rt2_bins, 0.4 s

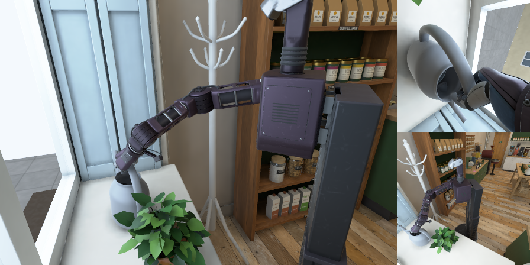R 556 142 220, 45 -64 -63, 49 76 -42, 0, tips 13 35 102, 18 41 104, 4 40 104, -10 57 101, -23 40 92. Camera -22 705 657, 43 -82 -37, -89 -45 -2

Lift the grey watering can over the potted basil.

0 124 134 124 121 124 130 255 128 128 128 128 128 128 128 128 128 128 128 128 128 128 128
